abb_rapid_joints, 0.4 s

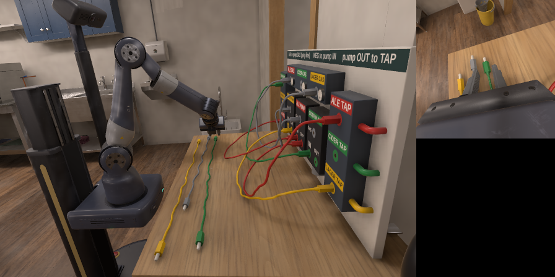R joints -22 24 103 59 50 -107, 407 296 47, 1 71 -70, 100 -2 0, 31. Torso joints 352. Base. Camera 489 -757 404, -10 94 -34, 99 7 -10
MoveAbsJ [-21.7,24.0,103.4,59.2,49.7,-106.7], vmax, fine, tool0;
g_MoveTo 30.7;
Set_torso [352.3];
Set_base [0.0,0.0,0.0];

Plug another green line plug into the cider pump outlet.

MoveAbsJ [-24.0,27.6,103.2,62.6,46.4,-109.4], vmax, fine, tool0;
Set_base [0.0,0.1,0.0];
